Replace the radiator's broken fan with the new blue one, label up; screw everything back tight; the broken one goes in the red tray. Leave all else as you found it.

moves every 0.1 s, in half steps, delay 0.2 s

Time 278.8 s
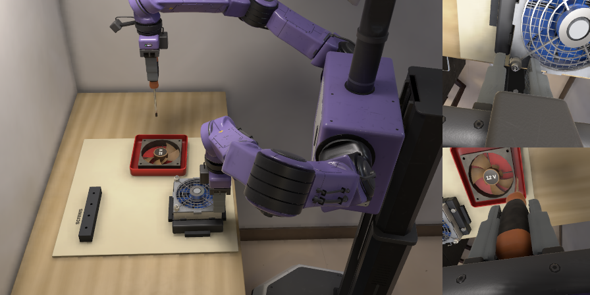C540 R455671531501600499495501600030e527636569 L502714451500600500495500600026e525625379

L470456545
L477480533
L486492520
hold
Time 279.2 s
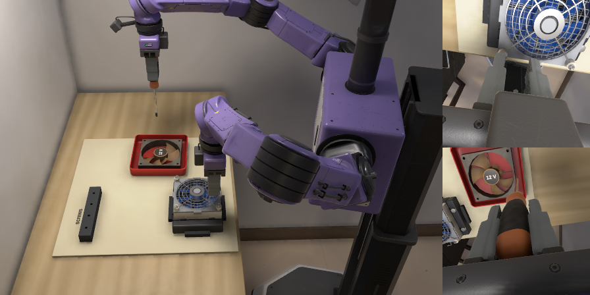C540 R455671531501600499495501600030e527636569 L498704457500600500495500600026e525620383

hold
hold
hold
R500498500
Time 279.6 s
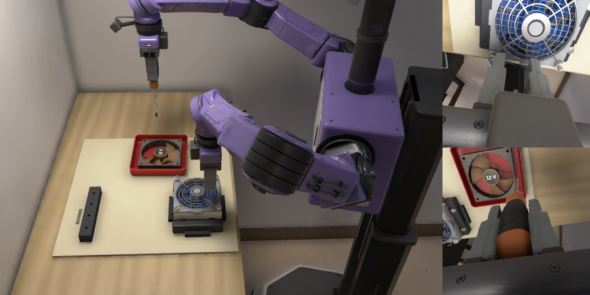C540 R455671531501600499495501600030e527636569 L496703459500600500495500600026e524619385

R500488500e500490500 L500490500e500490500
R500472500e500472500 L501474498e500474500
R500452500e500454500 L501454498e500456500
R503440500e500442500 L501440498e500444500
R503440500e500440500 L502440501e499440502
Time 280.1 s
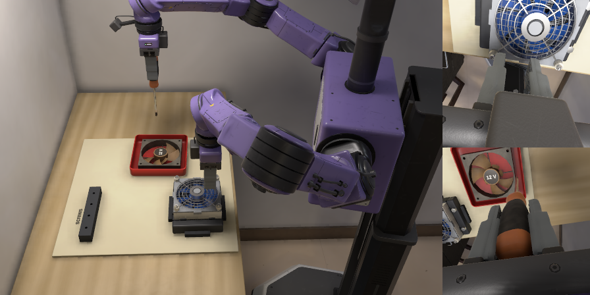C540 R455670531501600499495501600030e527635568 L496702459500600500495500600026e524618385

R503450500e500448503 L502450501e499448502
R500468500 L500468500e499466502
hold
hold
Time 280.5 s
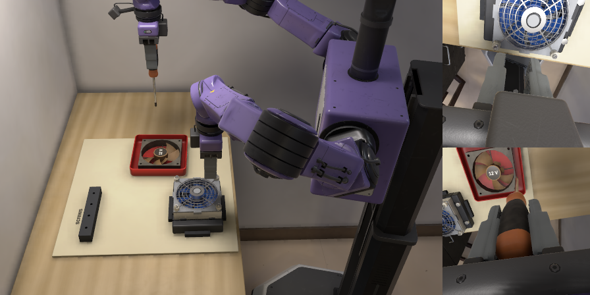C540 R455661531501600499495501600030e527626569 L496693459500600500495500600026e524610385

L500498500
hold
hold
B500500503
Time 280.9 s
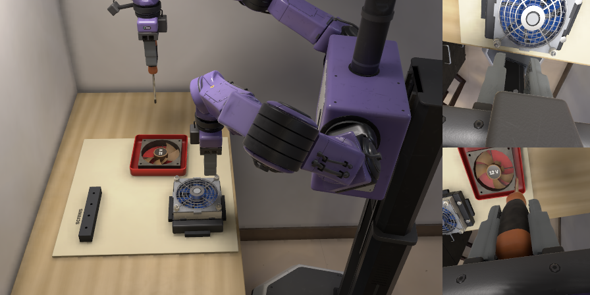C540 R455659531501600499495501600030e527624569 L496692459500600500495500600026e524608385

B500500511
B500500524
R500500497 L500500497 B500500538
B500500551
R500498494 B500500562
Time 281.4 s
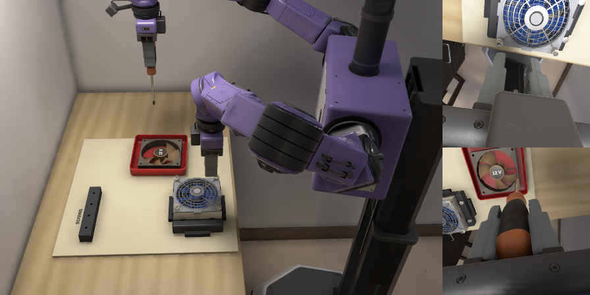C540 R454659528501600499492501600030e525624567 L497692457500600500492500600026e526608383

R500498494 L501500496 B500500570
B500500577
B500500581
B500500585
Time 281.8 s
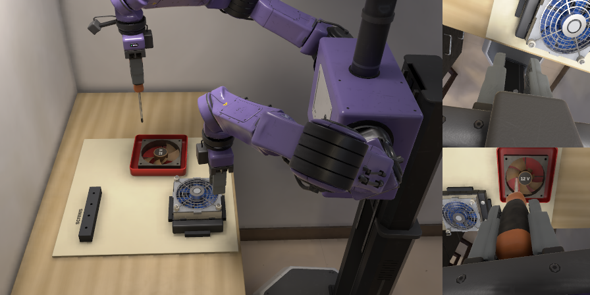C540 R448659504501600499476501597030e512624554 L501692441500600500477500597026e542608374

B500500585
B500500583
B500500578
B500500572
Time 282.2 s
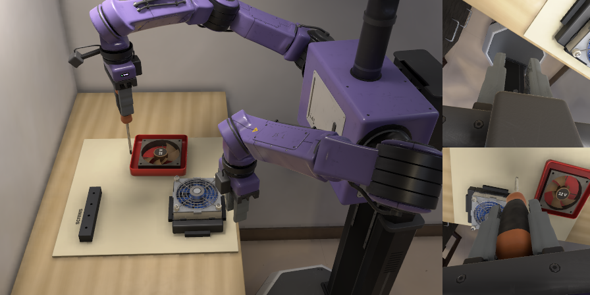C540 R446659470501600500455501589030e497624533 L513692421500600500455500589026e568608364

B500500564
B500500554
R500500503 B500500542
B500500529
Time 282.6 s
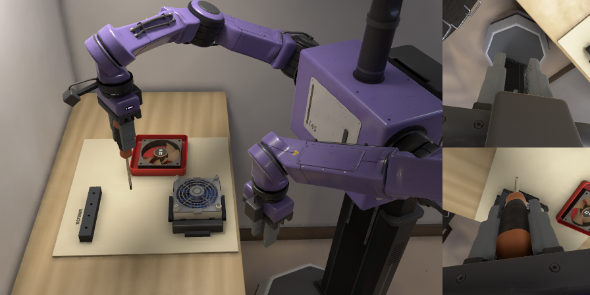C540 R452659440501600500438501578030e488624513 L527692405500600500438500578026e592608361

R499500504 L499498504 B500500515
R498498506
hold
L497500503
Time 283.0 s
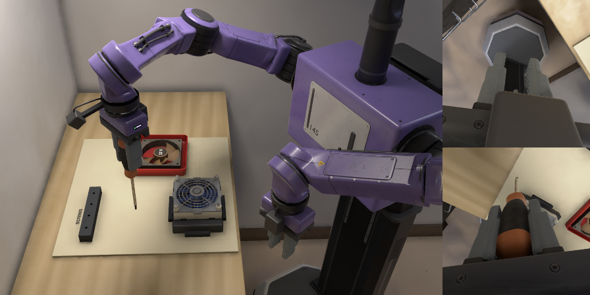C540 R456659427501600500431500572030e486624503 L534692399500600500431500572026e603608362

hold
hold
hold
hold
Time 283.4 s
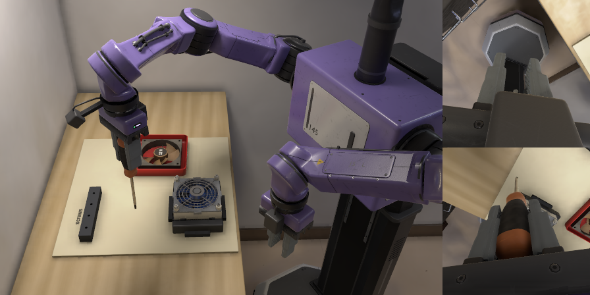C540 R455659428501600500431501572030e486624503 L533692400500600500431500573026e602608362

R500500503500498500500
R509502511500488500500
R520506522500476500500
R538512542500468500500
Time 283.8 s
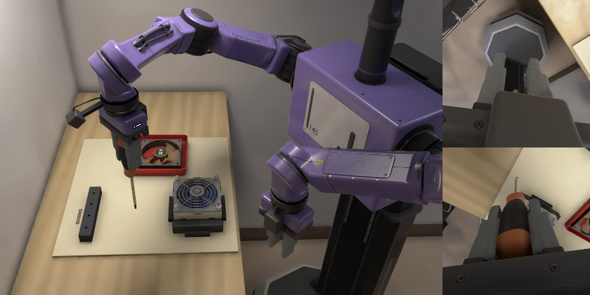C540 R455659428501600500431501572030e486624503 L533692400500600500431500573026e602608362

R556518563500464500500
R575524585500462500500
R591530603500460500500e481518625
R603534616501460498500e488526634
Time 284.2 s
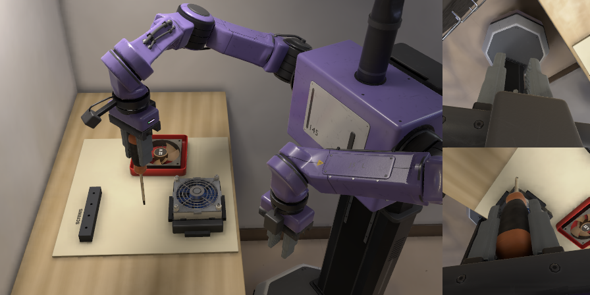C540 R461661434500600500420500560030e484625511 L533692400500600500431500573026e602608362

R612538624501460498500
R614538628501460498500
R613538627501460498500
R608536620501460498500
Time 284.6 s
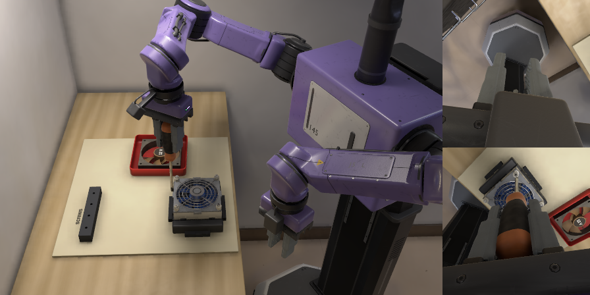C540 R476667451500600500409500542030e481628531 L533692400500600500431500573026e602608362

R600534611503460497500
R587530595503460497500e523534585
R570524578501460498500
R548516551501460498500
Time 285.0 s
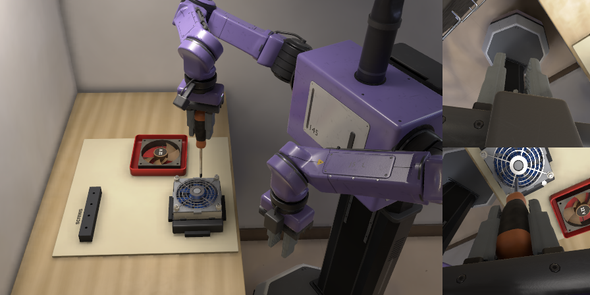C540 R492672469500600500403500522030e484632549 L533692400500600500431500573026e602608362

R528510532501462498500
R514504514501472498500
hold
hold
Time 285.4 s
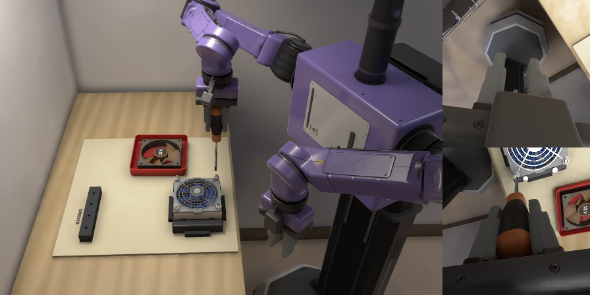C540 R500675477501600500400501502030e487636558 L533692400500600500431500573026e602608362

hold
hold
R500508500500526500500
R498516499500554500500
R498522499500578500500
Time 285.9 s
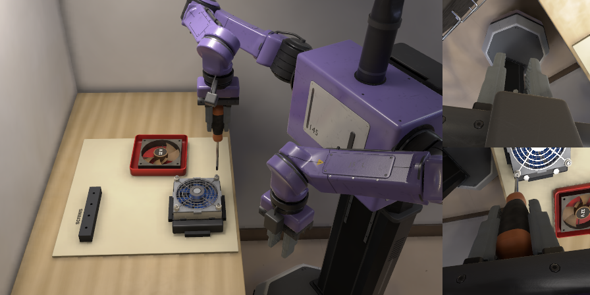C540 R500675478501600500400501497030e487637559 L533692400500600500431500573026e602608362

R498524499500582500500
R500524500500562500500
R500522500500546500500
R502516501500566500500
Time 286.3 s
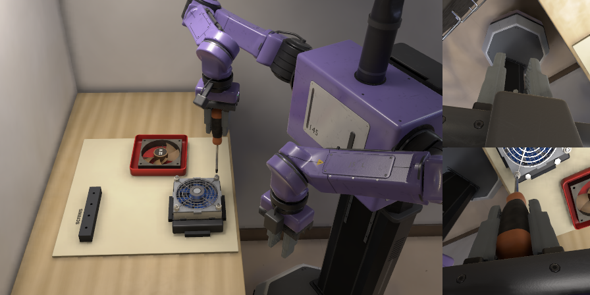C540 R500678477501600500404501528030e488636559 L533692400500600500431500573026e602608362

R500510500500602500500e506490505
R501508498500638500500e509484505
R498506499500658500500e509482505
R498506499500666500500
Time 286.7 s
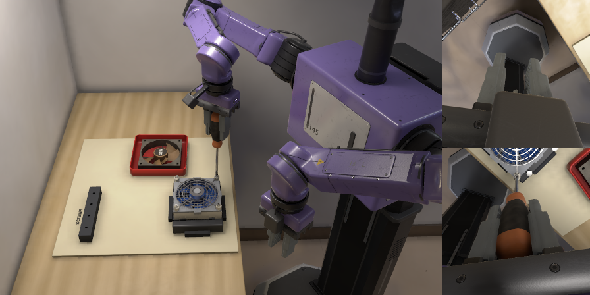C540 R500680478501600500420501559030e488635560 L533692400500600500431500573026e602607362

R498506499500668500500
R500506500500668500500
R500506500500668500500
R498506499500668500500e516470506
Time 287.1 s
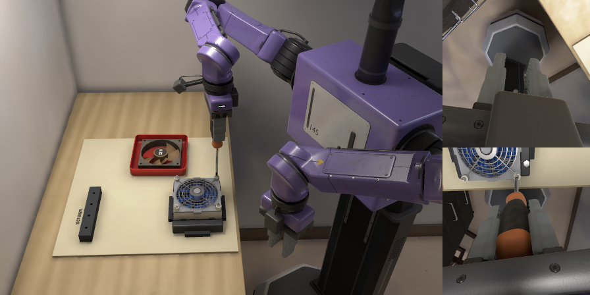C540 R500680477501600499491501600030e490631561 L533692400500600500431500573026e602607362

R498506499500668500500
R498506499500668500500
R500506500500668500500e518464500
R499506502500668500500
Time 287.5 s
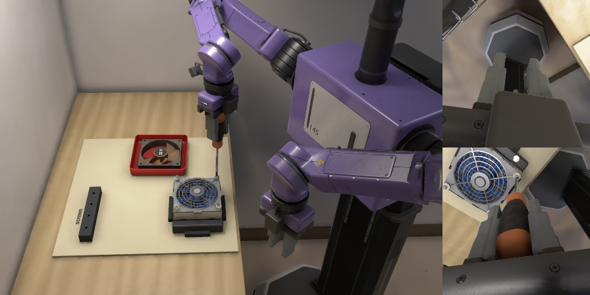C540 R500680477500600499571501570030e493626561 L533692400500600500431500573026e602608362

R499506502500668500500
R497506500500668500500e527456496
R500506500500670500500
R500506500500670500500e521466494
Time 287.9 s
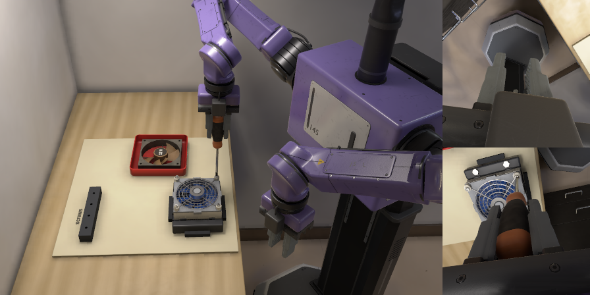C540 R500680477499600499599501490030e496620561 L533692400500600500431500573026e602607362

R500506500500670500500e512476495
R499506502500668500500e503492497
R499506502498668499500e505490497
R499506502498668499500e515480494
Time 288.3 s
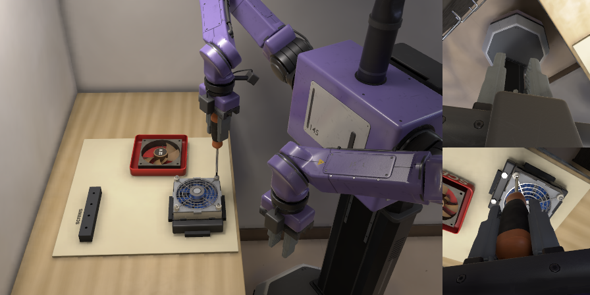C540 R500680477498600500555501416030e500613560 L533692400500600500431500573026e602608362

R500506500500668500500
R500506500500668500500e541448485
R500504500500660500500
R500498500500620500500
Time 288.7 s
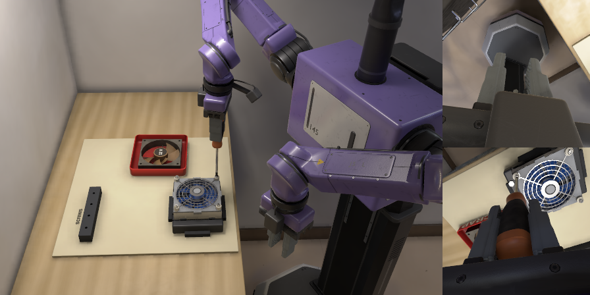C540 R500680478500600501470501405030e502611560 L533692400500600500431500573026e602607362

R500492500500564500500
R500490500500482500500e495506503
R500492500500414500500e468534513
R500496500500366500500e453554515
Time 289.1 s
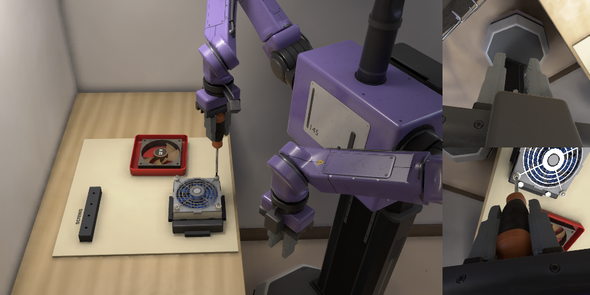C540 R500680478500600501415501447030e509603557 L533692400500600500431500573026e602608362

R500500500500346500500e440574515
R497500500500338500500e443576515
R497498500500336500500
R497498500500336500500e459560508
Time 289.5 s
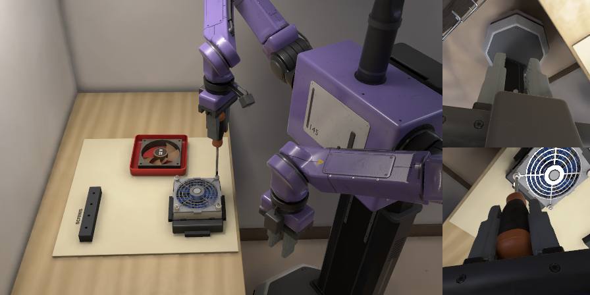C540 R500679477500600501454501411030e503609559 L533692400500600500431500573026e602608362

R500498500500336500500
R500500500500336500500
R500500500500336500500
R500500500500336500500
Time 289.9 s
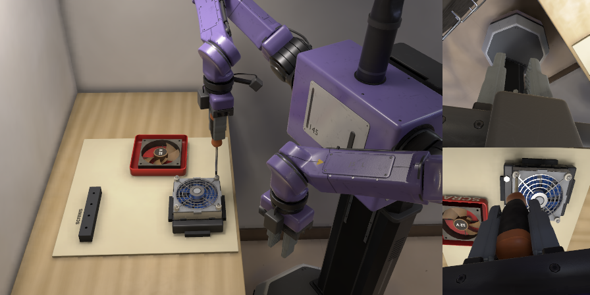C540 R500679477499600500538501407030e496619561 L533692400500600500431500573026e602607362

R500500500500336500500
R501500498500336500500e482536500
R501500498500334500500
R501500498500334500500
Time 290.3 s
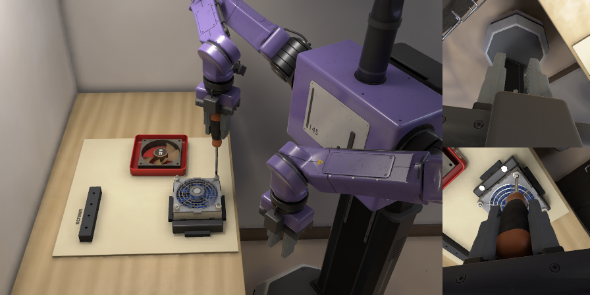C540 R500679477499600499595500469030e493624561 L533692400500600500431500573026e602607362

R500500500500334500500e483536499
R502500501499336502500
R502500501499336502500
R502500501499336502500e485536496
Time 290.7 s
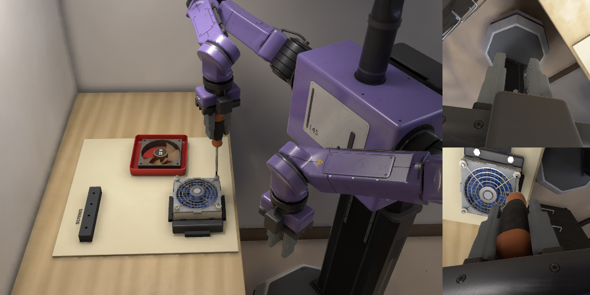C540 R500679477500600499585500553030e491629561 L533692400500600500431500573026e602608362

R500500500500334500500
R500500500500334500500
R500500500500342500500
R500506500500384500500
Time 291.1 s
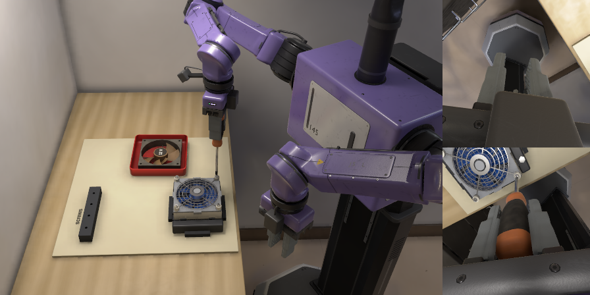C540 R500679477500600499515501599030e489635560 L533692400500600500431500573026e602607362

R502512501500438500500
R502514501500518500500e499510502
R500508500500586500500
R500506500500634500500
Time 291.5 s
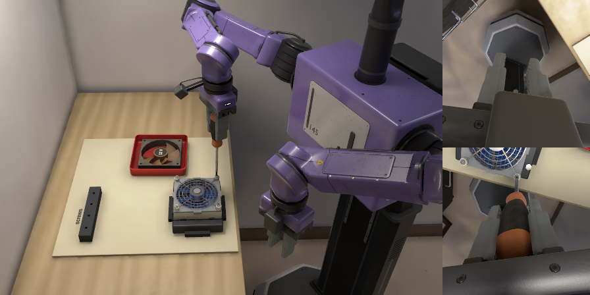C540 R500680477501600500448501586030e487638560 L533692400500600500431500573026e602607362

R500506500500656500500
R498506499500664500500e512472505
R498506499500668500500
R498506499500668500500
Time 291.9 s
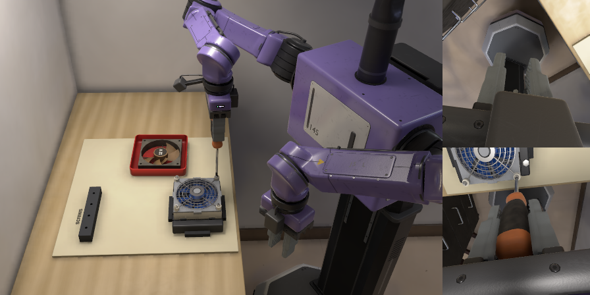C540 R500680478500600499497501600030e488636560 L533692400500600500431500573026e602608362

R498506499498668499500e513472506
R498506499500668500500
R498506499500668500500e512472502
R498506499500668500500
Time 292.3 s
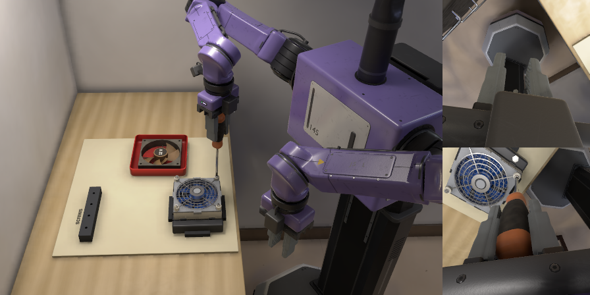C540 R500680477500600499574501567030e490631561 L533692400500600500431500573026e602608362

R499506502500668500500
R499506502500668500500e519466503
R499506502499668502500
R499506502500668500500e517468499
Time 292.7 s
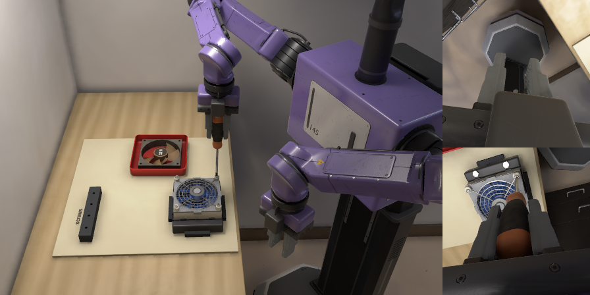C540 R500680477499600500599501486030e492626561 L533692400500600500431500573026e602608362

R499506502500668500500e515468497
R499506502500668500500
R499506502500668500500e522460495
R500506500500670500500
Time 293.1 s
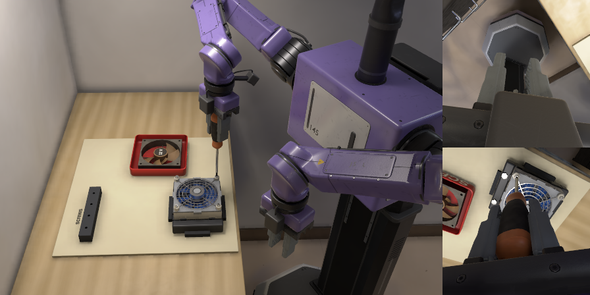C540 R500680477499600500553501415030e495621561 L533692400500600500431500573026e602608362

R500506500500668500500e532452493
R500506500500662500500
R500506500500654500500e554432483
R500500500500620500500e564426481
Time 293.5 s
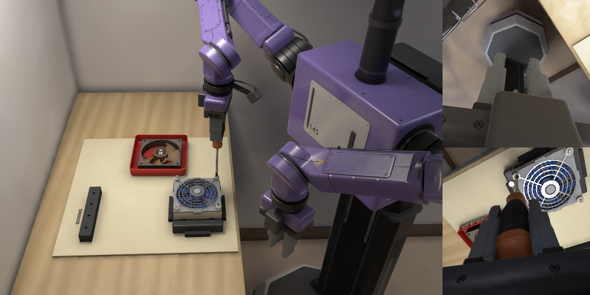C540 R500680477499600501470501405030e499614560 L533692400500600500431500573026e602607362

R499494502500578500500
R499492502
R499490502
hold
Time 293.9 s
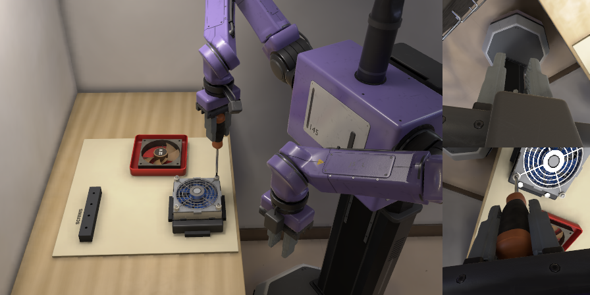C540 R500680477500600501416500445030e507604558 L533692400500600500431500573026e602608362

hold
hold
hold
R500500500500452500500
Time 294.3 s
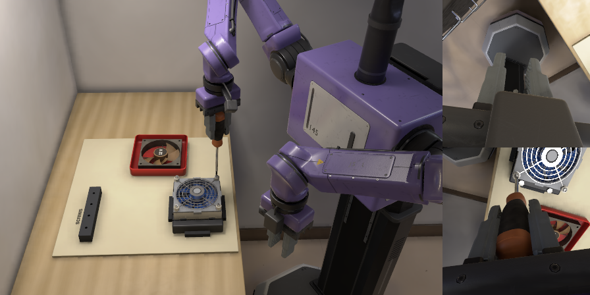C540 R500679478500600501413501451030e509603557 L533692400500600500431500573026e602608362

R500500500500402500500e467536511
R500500500500360500500
R500500500498342499500e439574516
R498500499501338498500e439576516
R498500499500336500500
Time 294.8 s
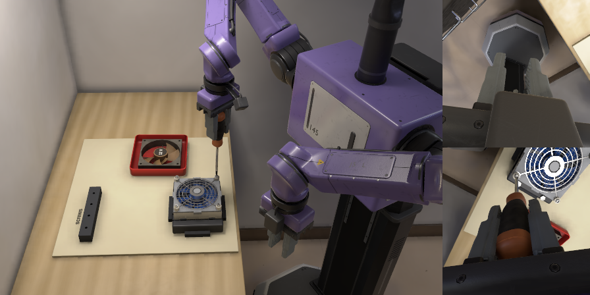C540 R500679478499600501436501423030e506606559 L533692400500600500431500573026e602608362

R497500500500336500500
R500500500500336500500
R502500501500336500500
R500500500500336500500e477540502
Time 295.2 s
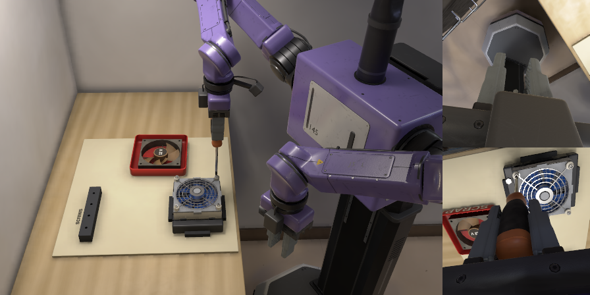C540 R500679477499600501517501401030e498617561 L533692400500600500431500573026e602607362

R500500500500336500500
R500500500500336500500
R500500500500336500500e480540499
R500500500500334500500
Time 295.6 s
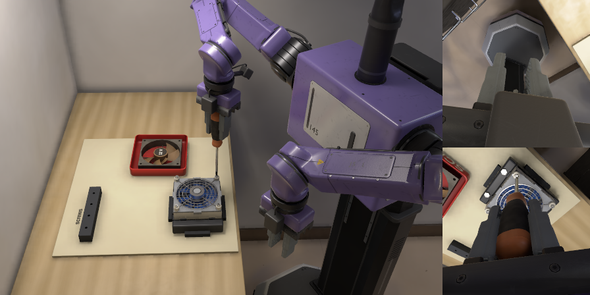C540 R500679477499600500586501449030e494623561 L533692400500600500431500573026e602607362

R501500498500334500500
R500500500500334500500
R500500500500336500500e484534497
R500500500500336500500
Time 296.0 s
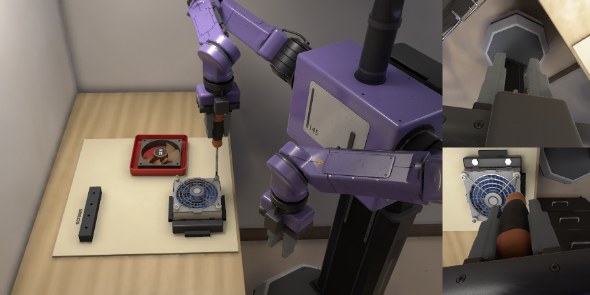C540 R500679477500600499594501533030e491629561 L533692400500600500431500573026e602608362

R500500500500336500500
R502498501500334500500e485532493
R502498501500334500500
R503500500498342499500
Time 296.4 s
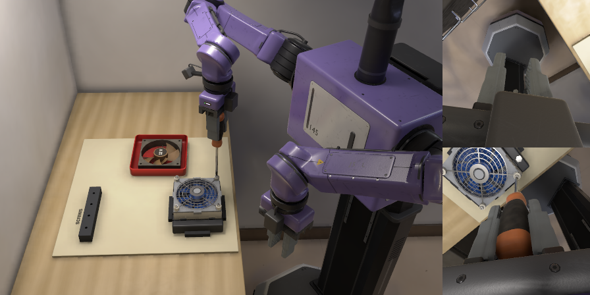C540 R500679477501600499536500593030e489633561 L533692400500600500431500573026e602608362

R500508500498384499500
R500514500498438499500
R500514500499518502500
R500508500500586500500e505492504
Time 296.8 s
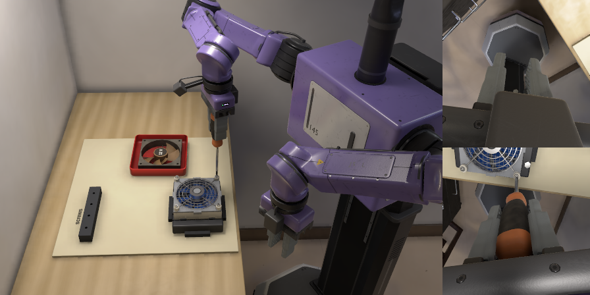C540 R500679477501600500456501590030e487638560 L533692400500600500431500573026e602608362

R501506498500634500500e509480505
R500506500500656500500
R498506499500664500500e510476506
R498506499500666500500
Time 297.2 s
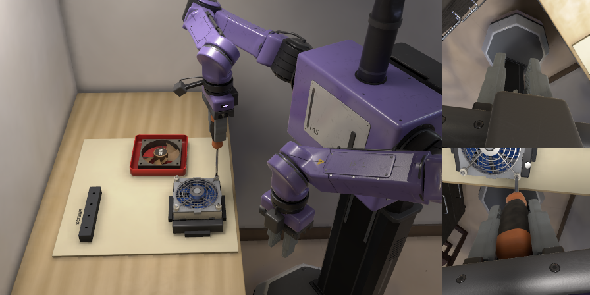C540 R500680478501600499477501597030e488637560 L533692400500600500431500573026e602607362

R498506499500668500500
R498506499500668500500
R498506499498668499500e515470504
R498506499498670499500
